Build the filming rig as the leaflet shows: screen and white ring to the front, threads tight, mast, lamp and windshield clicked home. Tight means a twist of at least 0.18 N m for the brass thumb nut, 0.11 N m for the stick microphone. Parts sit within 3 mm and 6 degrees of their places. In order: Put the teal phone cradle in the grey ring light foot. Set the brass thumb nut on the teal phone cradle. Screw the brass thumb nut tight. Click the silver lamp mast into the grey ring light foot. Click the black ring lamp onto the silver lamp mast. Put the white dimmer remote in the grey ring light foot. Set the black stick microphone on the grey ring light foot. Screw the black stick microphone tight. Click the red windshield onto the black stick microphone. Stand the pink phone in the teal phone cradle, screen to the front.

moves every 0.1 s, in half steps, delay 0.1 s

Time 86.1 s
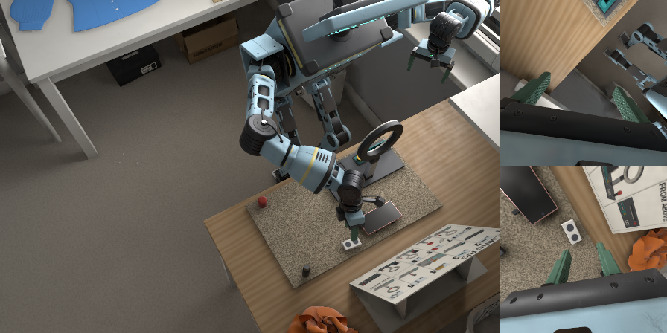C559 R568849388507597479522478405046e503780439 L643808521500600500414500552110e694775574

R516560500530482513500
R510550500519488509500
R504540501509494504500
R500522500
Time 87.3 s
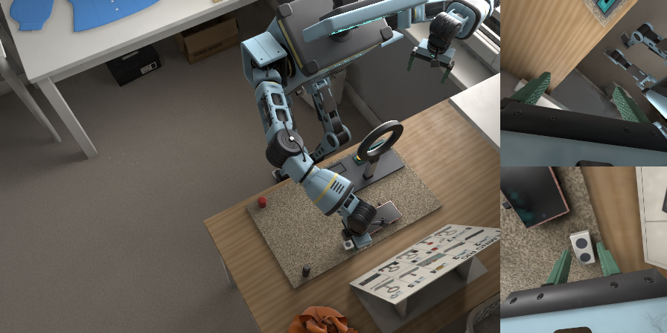C559 R570871389499600499534499406046e516795439 L643808521500600500414500552110e694775574

hold
hold
R500500500500500500460
R500500500500500500460
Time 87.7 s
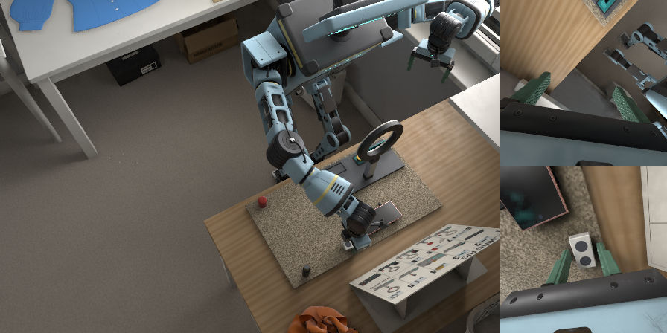C559 R570872389499600499534499406039e516795439 L643808521500600500414500552110e694775574

R500500500500500500461
hold
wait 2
R500478500
R497456505
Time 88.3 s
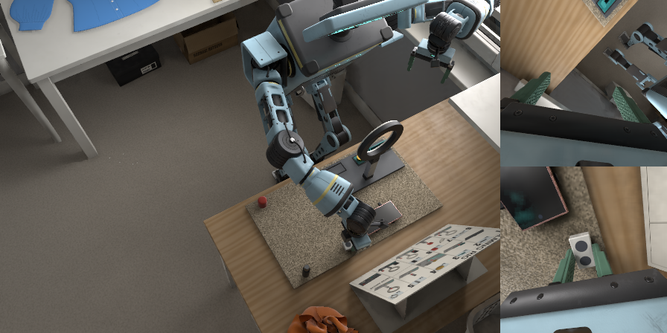C559 R570872389499600499534499406031e515794439 L643808521500600500414500552110e694775574

R479448528502498499500e451454497
R456454555502496499500e414448498
R441468576503494497500e395456501
R434484587505492495500e391470509
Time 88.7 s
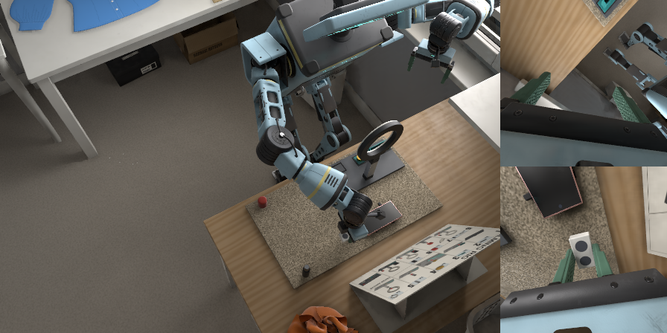C559 R564861397501600499536499407031e499784439 L643808521500600500414500552110e694776574

R432492595507492498500e395480518
R435494598505492497500e404482522
R438500602504494499500
R447496602502494499500
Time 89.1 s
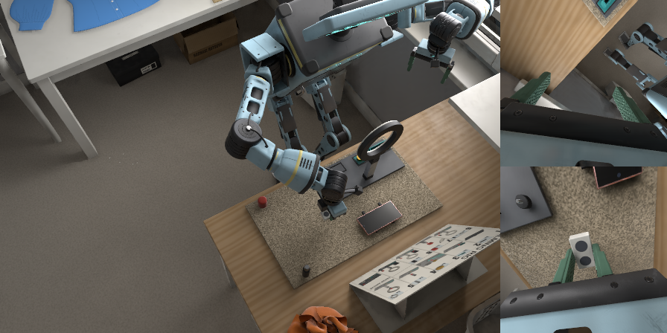C559 R549860418503600502542501409031e477781443 L643809521500600500414500552110e694775574

R456494607500494500500
R469494612500496502500
R491494613e487488509
R517492607499498504500
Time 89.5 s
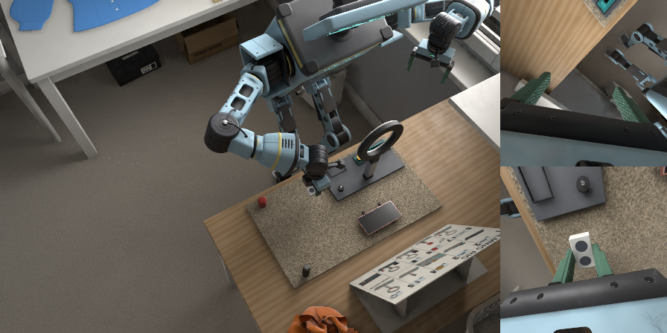C559 R541859442504600502545500411031e467780447 L643808521500600500414500552110e694776574

R555494587
R583500565499498504500
R590514544499498506500
R582526526497500503500e612498480
